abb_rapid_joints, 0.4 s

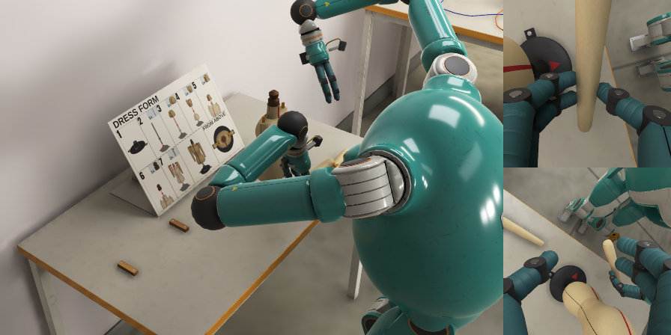R joints 121 77 -102 104 -42 92 93, 365 -225 1027, -50 18 -85, -52 72 46, 60, tips 0 -39 145, 12 38 147, -12 37 147. L joints 77 37 -62 125 -113 85 -104, 337 -28 866, 6 -30 -95, -92 35 -16, 16, tips 0 17 144, 12 -17 146, -12 -16 146. Torso joints 448. Base. Camera -303 1136 1915, 45 -66 -60, -83 -56 0
T_ROB_R: MoveAbsJ [121.3,77.2,-101.6,103.5,-41.8,92.0,93.5], vmax, fine, tool0;
T_ROB_R: g_MoveTo 59.7;
T_ROB_R: Set_thumb [0.0,-39.2,145.4];
T_ROB_R: Set_index [11.5,37.9,146.6];
T_ROB_R: Set_middle [-11.5,37.4,146.7];
T_ROB_L: MoveAbsJ [76.7,37.0,-62.3,125.3,-113.4,85.3,-103.5], vmax, fine, tool0;
T_ROB_L: g_MoveTo 16.1;
T_ROB_L: Set_thumb [0.0,16.9,144.4];
T_ROB_L: Set_index [11.5,-16.7,146.3];
T_ROB_L: Set_middle [-11.5,-15.9,145.9];
Set_torso [448.4];
Set_base [0.0,0.0,0.0];

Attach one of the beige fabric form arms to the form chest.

T_ROB_R: MoveAbsJ [114.0,81.8,-104.9,101.7,-35.3,91.7,94.9], vmax, fine, tool0;
T_ROB_R: g_MoveTo 59.9;
T_ROB_R: Set_thumb [0.0,-39.5,145.4];
T_ROB_R: Set_index [11.5,38.2,146.6];
T_ROB_R: Set_middle [-11.5,37.3,146.7];
T_ROB_L: MoveAbsJ [79.8,26.2,-61.9,115.8,-112.0,77.8,-112.2], vmax, fine, tool0;
T_ROB_L: g_MoveTo 1.5;
T_ROB_L: Set_thumb [0.0,-4.5,134.6];
T_ROB_L: Set_index [11.5,-0.2,139.8];
T_ROB_L: Set_middle [-11.5,-0.3,139.6];
